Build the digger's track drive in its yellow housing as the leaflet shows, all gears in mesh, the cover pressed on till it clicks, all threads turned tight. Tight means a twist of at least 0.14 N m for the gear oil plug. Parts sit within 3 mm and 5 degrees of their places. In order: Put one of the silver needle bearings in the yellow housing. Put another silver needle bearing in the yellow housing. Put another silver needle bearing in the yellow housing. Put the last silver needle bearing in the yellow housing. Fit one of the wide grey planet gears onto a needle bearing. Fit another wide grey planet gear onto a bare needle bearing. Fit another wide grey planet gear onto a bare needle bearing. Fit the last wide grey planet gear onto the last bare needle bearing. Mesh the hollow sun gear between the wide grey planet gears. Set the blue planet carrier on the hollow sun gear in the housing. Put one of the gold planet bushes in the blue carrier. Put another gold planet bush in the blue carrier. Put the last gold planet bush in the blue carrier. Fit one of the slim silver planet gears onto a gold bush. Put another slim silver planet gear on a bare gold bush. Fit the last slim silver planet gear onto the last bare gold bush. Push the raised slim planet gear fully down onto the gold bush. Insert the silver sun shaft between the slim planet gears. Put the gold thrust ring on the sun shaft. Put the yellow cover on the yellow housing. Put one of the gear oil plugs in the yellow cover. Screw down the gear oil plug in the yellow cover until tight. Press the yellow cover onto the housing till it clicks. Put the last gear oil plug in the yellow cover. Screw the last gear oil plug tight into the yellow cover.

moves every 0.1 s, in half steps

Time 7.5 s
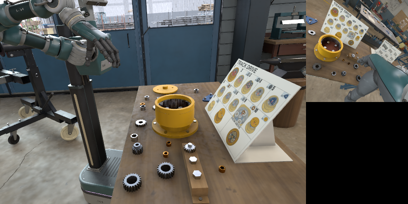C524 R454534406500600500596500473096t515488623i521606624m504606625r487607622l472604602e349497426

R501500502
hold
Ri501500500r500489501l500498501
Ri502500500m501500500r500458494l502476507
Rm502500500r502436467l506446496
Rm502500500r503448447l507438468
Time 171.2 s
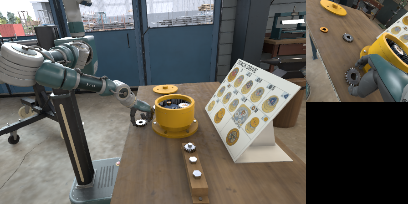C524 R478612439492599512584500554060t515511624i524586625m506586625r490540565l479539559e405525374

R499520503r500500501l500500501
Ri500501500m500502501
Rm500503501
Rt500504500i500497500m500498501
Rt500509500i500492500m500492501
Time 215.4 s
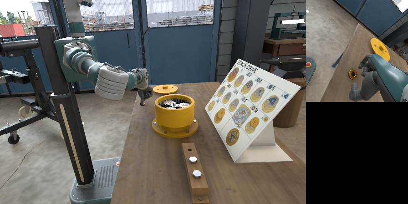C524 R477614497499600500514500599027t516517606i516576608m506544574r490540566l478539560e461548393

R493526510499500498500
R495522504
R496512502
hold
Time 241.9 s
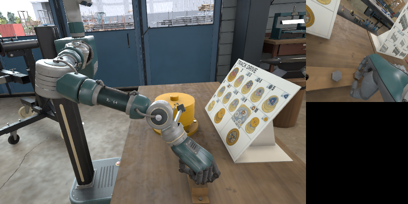C524 R525609346500600501587500451020t516522607i517571608m506544574r490540566l478539560e425536375

Ri500501500
Rt501503500i501497500
Rt501508500i501491500
Rt501508500i500495500
Rt501507497i501494497m500500499r500500498l501500499
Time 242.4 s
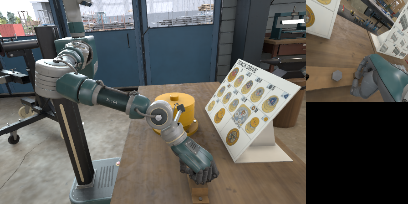C524 R525610346500600501587500451011t517528607i517565608m506544574r490540566l478539560e425536375

Rt502516492i503486492m500500497r500500497l501500497
Rt503524487i505478486
R499494503t503525486i505478486m500500497r500500497l501500497
R499472503500496500500t503526484i505476485m500500497r500500497l501500497
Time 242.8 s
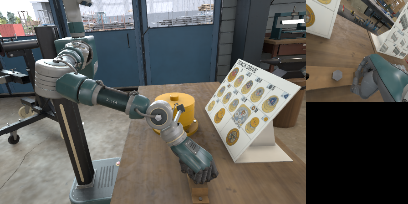C524 R525610346500600501587500451008t518531606i518564607m506544571r490540563l479539557e425536375

R498448505500492500500t503527483i506475484m500500497
R497424519499480498500m500500497r500500497l500500498
R495414537499470498500t502526482m500500497l500500498
R493420553500464500500
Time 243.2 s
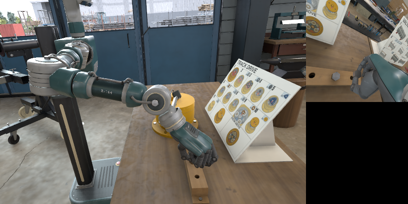C524 R525596349500600500592500462007t519532607i518565608m506544567r490540560l479539554e421533374

R492434567500462500500i506474482m500500497r500501497l500501498
R493450575500460500500
R492458576500462500500
R492466578502462499500t501525481m500501498r500501499l500501499
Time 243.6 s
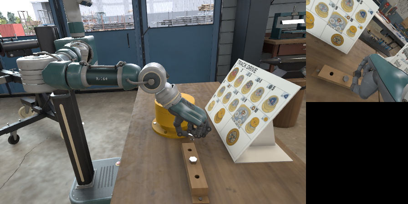C524 R524585363500600499599500488007t520533607i518565608m506544565r490541557l479540552e417531374

R492472578502462499500
R492476578501462502500
R491478578501462502500r499501499l500501499
R491482580502462499500
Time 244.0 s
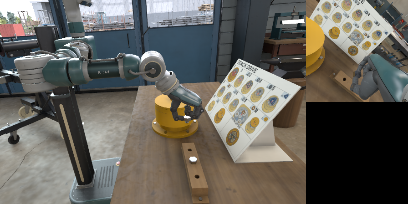C524 R522580379500600500599500516007t519532607i518565608m506545563r490542556l478541551e416531374

R491484580502462499500
R491488580500462500500
R492490582500462500500
R492492586500462500500
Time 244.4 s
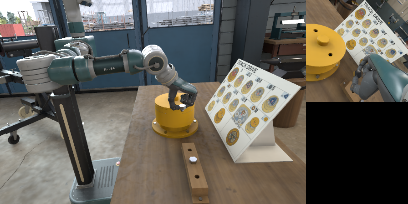C524 R521578396500600500591500542007t519533607i518565608m506545563r490542556l478542551e418531374

R491492589500462500500
R493496593502462499500
R493502593503464501500
R493514573501474502500
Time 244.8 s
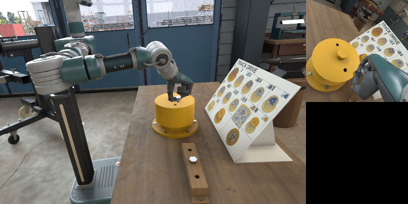C524 R520577415500600500576500565007t519533607i518565608m506545563r490542556l478542551e424533375

R494522546500484500500
R494518522500492500500
hold
hold
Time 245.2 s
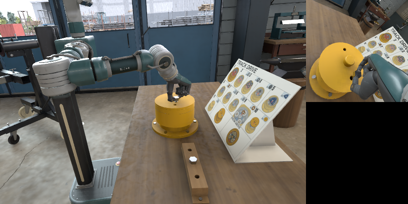C524 R519581421499600500571500570007t519533607i518565608m506545563r490542556l478542551e426534375

hold
R495502498502500499500
R490508493
R490514493
R495516498
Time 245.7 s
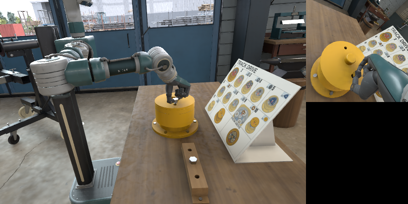C524 R518582419500600501571500570007t519533607i518565608m506545563r490542556l478542551e425534375

R497510503t500525482i506474481r500501500
hold
hold
hold
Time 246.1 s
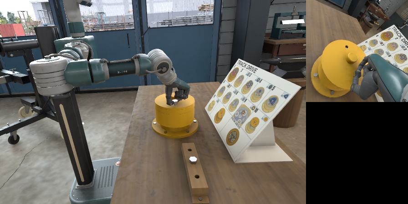C524 R518584420500600501571500570007t519532607i518565608m506545563r490543556l478542551e425534375

R501500502499502498500
R501500502499510498500
R498500501498536501500
R498502501498566501500
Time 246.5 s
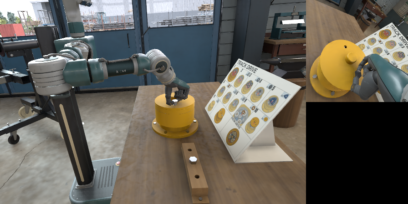C524 R518584420500600501578500562008t518532606i518564608m506545563r490543556l478542551e423533375

R498502501498582501500
R496502502498586501500
R497502499498586501500
R496502500498592501500
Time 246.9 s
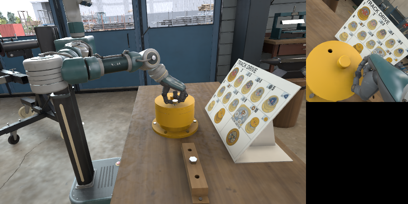C524 R517584420500600501600500509008t517532606i518564607m506545563r490543556l478542551e422532374

R496502500498598501500
R496502502498604501500
R496502502498606501500e587524523
R497502503498606501500
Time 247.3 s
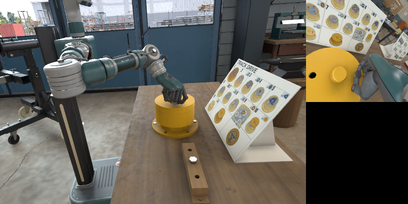C524 R517584421501600501581500441008t517532606i518564607m506545563r490543556l478542551e435537378

R497502503498598501500t502520488i504479488
R496500502498564501500t500508497i501492497
R497500499499516503500t501500500i500501500
R499500498499458503500t501499500
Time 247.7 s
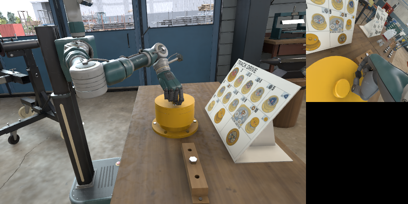C524 R517584421501600500547500412008t516531607i518564608m506545563r490543556l478542551e446541383

R499500498501414502500t500498500i500503500
R498500496501390502500t500498500i500503500
R500500496501384502500t499494501i500504500m500500502r500499501l500499501
R502498499500390500500t499494500m500499506r500497503
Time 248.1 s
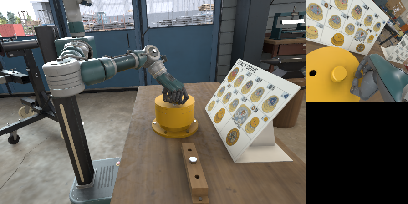C524 R517584420499600500592501462014t517527607i518568607m506545563r490543556l478542551e430535376

R501498502502398499500i499501500m500500506r500498506l501498505
R500498504504404498500t500499499i499500500m500500506r500499504l501499504
R499496503504410498500t500501499m500500505r500500503l501499506
R501494502503414497500i500499500m500499505r500500505l501499505
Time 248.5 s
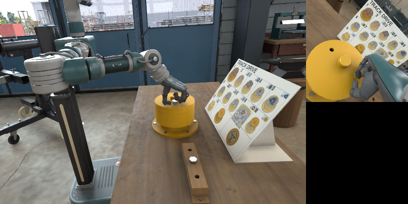C524 R517584420499600500596501529018t517524607i517569607m506544571r490540561l478540556e422532374

R502494504503414497500t501507500i501495500
R501496506504412498500t501510500l500500502
R499496507502418499500t501504500i501495500
R500496504502446499500t500497500i499500500
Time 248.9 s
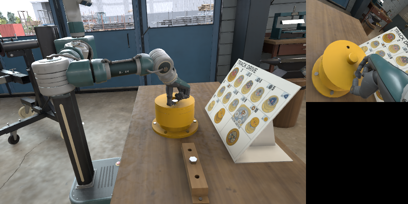C524 R518584420500600500563500578011t518529607i518565608m506543574r490540566l479539560e427535375

R500498504502486499500t501508495i502489495m500500498r500500499l500500499
R496498502500536500500t502520489i504481488m500500497r500500497l501500497
R493500499498572501500t502524488i504480487m500500497
R494500501498586501500t503527485i505477484m500500497r500500497
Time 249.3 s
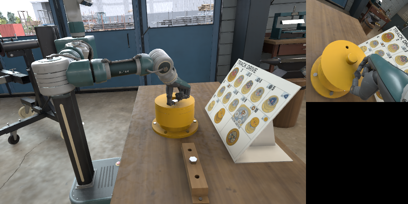C524 R518584420500600500575500567010t518528606i518563607m506543571r490540563l479539557e424533375

R494502501498588501500m500500497r500500497l501500497
R494502501498588501500t503528482i506474482m500500497
R495504502498590501500i506474482m500500497r500500497
R495504504498594501500m500500497r500501497l500500498
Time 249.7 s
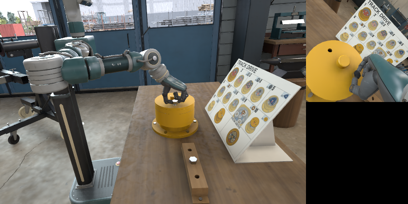C524 R518584420499600500599500511008t521530607i518563607m506543568r490540560l479539555e422532374

R495502504500598500500
R496504506497606499500t499527483m500500497r500501498l500501498
R496504506498614501500
R497502508498618501500m500501498r500501498e606522537
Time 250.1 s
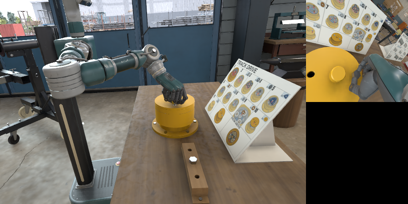C524 R517584420500600501581500441008t522531607i518563607m506543564r490541558l479540552e435539378

R499502507498600501500t499517491i504482490r500501499
R501502506496558500500t500503499i501496499m500500501r500500501
R502502504498522501500t501499500i500501500l500499501
Rt501498500
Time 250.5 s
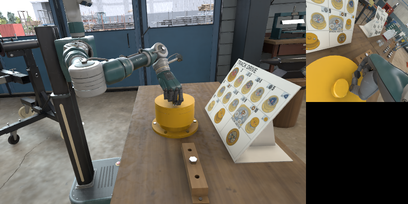C524 R517584420500600500546500411009t521530607i518563608m506544565r490541558l479540552e447540383

Rt501498500i500502500
Rt501497500i500503500
Rt499495500i499505500m500500503r500500502l500500502
Rt497495499m500500506r500500503l500500503
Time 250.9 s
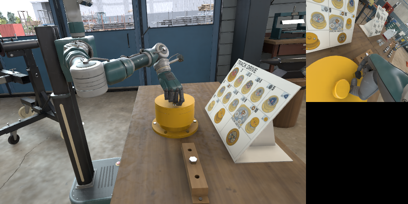C524 R517584420500600500545500411014t521526607i517567608m506544565r490541559l478539553e447540383

R497498503t496496499m500500506r500500504l501499503
Rt497499499m500500506r500500504l501499503
R498498501500484500500t498501500l500500502
R500500500502442499500l500500502
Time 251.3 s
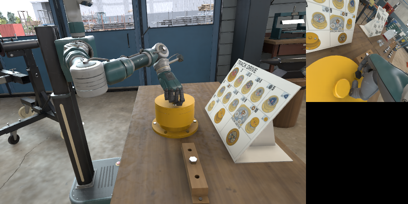C524 R517584421500600500549500413018t517523606i517569608m506543573r490541563l479538557e446540383

R499500498502404499500m500500501r500500502
R497498499502386499500t500501500l500500502
R500496500502386499500
R503496501501394497500r500499501
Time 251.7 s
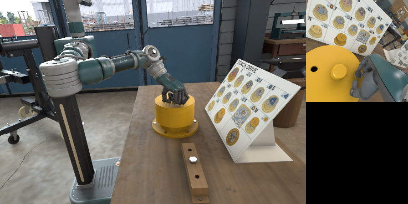C524 R517584420498600500595502468017t517524606i517569608m506543574r490541565l478539559e428535376

R503498501501402497500
R501498502504410498500
R501496502504414498500
R502496504503414497500t500502500i500497500
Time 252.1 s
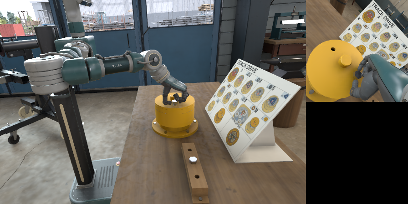C524 R518584420499600500594501533017t517525606i517569608m506543574r490540566l478539560e422533374

R500496504503412497500t501505500i501495500
R500496504502412499500
R500496504502426499500i501495500
R500496504502458499500i500495500
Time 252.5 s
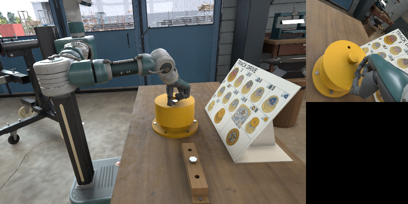C524 R518584420499600500560500580011t518528607i518564608m506543574r490540566l478539560e428535376

R497498503500502500500t499501499i500497499
R496500502498548501500t500513494i502488493m500500498r500501498l501501498
R496502500498578501500t502523488i504480486m500500497r500500497
R495500498498588501500t504527485i506476483m500500497l501501497
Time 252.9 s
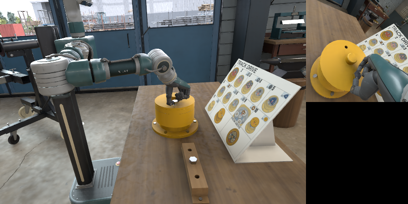C524 R518584420499600500578500563009t518529606i518563608m506543572r490541564l479539558e424533375

R494502501498588501500t503527484i506474482m500500497r500500497l501500497
R495502502498588501500t502528483i506473481m500500497r500500497
R495504502497590499500m500500497l500500498
R495504502497594499500m500500497r499500497l500500498
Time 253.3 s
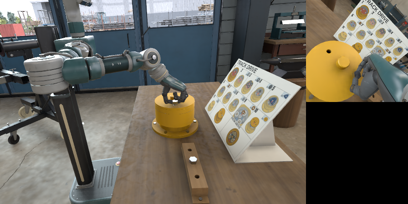C524 R518584420500600500600500506008t519531607i518563608m506543568r491540561l479540555e422533375

R495504504498600501500
R497504503498608501500t502526483m500500497r500501497l500501498
R497504503498614501500e596526530
R498504505498618501500t501526484i506474482m500500497r500501498l500501498
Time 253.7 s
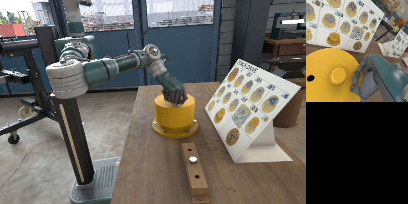C524 R517584420500600501577500436008t519531607i518563608m506543565r490541558l479540553e436538378

R498502505498590501500
R499502503498544501500t501525484m500501498r499501499
R499502503t502524485l500501499
Ri506475483m500501499r500501499
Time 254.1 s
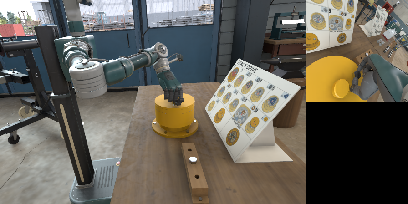C524 R517584420501600501545500411008t519531607i518563608m506544563r490542557l478541552e447541383

Rt501523487i505476484m500501500
Rt500512495i502487494
R502500505t499500500i500499500m500499500l500499501
R504500505500472500500t500499500i500501500m500499500r500500501
R503500503500428500500t500498500i500502500
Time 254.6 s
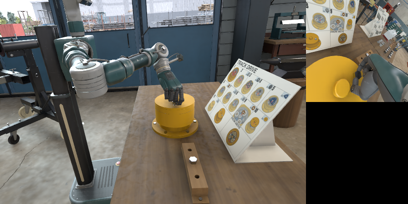C524 R518584421500600501551500414009t518530607i517564609m506544563r490542556l478541552e446541383

R499500498500396500500t501497500i500503500
R497498497502386499500t500496501i499503500
R499496498502388499500t499494500i499505499m500499505r500499502l500500502
R500496500502396499500t498495499i500503499m500499506r500499504l500500503e429478483
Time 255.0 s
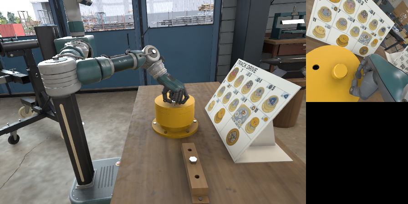C524 R517584420499600500596501473015t518525608i517568608m506544563r490542557l478541552e428534376

R501498502502404499500t499498498m500500506l501499503
R501498502504410498500t499501499m500500506
R501494502503414497500m500500506r500498503l501498503
R499494503503416497500t500504500i500496500r500499505l500499504
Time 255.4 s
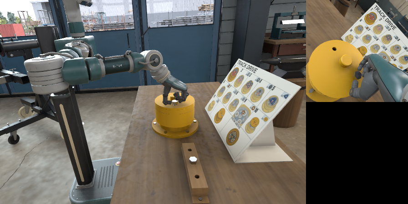C524 R518584420499600500593501537017t517524606i517569608m506543572r490540561l479540556e422533374

R500496504502414499500t500509500i500495500
R500496504502412499500t500510500i500495500l500500502
R500496504502434499500t500504500i500495500
R500496504502468499500t500495500i501495500
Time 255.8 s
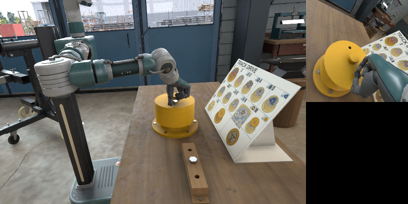C524 R518584420500600500559500581009t517530607i517564608m506543574r490540566l478539559e428535376

R497498503500516500500t500503497i501493497m500501499r500500499
R498500501498558501500t501516491i503485490m500500497r500500498l501501498
R495502498498582501500t503525487i504481486r500500497
R496502500498590501500t503526486i505479485m500500497r500500497l501501497
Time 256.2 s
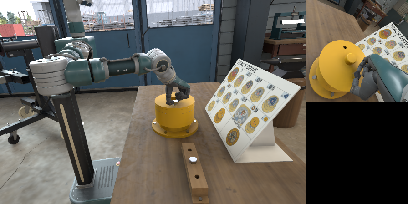C524 R518584420500600500580500560009t518529606i518562607m507543572r490540564l479540558e423533375

R496502500498590501500t503526485i506477483m500500497r500500497
R495504502498588501500t503528483i506474482m500500497r500500497l500500498
R496504502498592501500i506473481m500500497r500500497l500500498
R497504503497596499500m500500497r500500497l500500498
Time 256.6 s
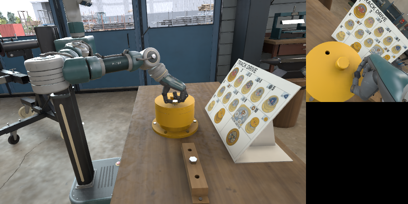C524 R518583420499600501600501501008t518530607i518563608m507543568r490540560l479540555e423533375

R497504503497602499500
R498504505498610501500t503526484i506474482m500500497r500501498l500501498e586526521
R499504507498616501500
R499504507498612501500t501521489i504479487e604520542
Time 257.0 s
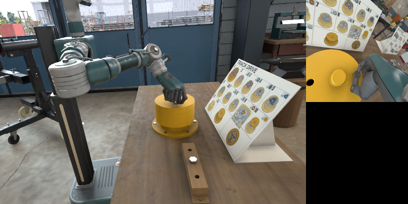C524 R517583420500600501573500431008t518530607i518563608m507543565r491541558l479541553e438538379

R499504507498576501500t501509496i502491496m500500501l500499500
R501502506496532502500t500499500i501500500r500499501l500499501
Ri500501500
Rt501498500i500502500
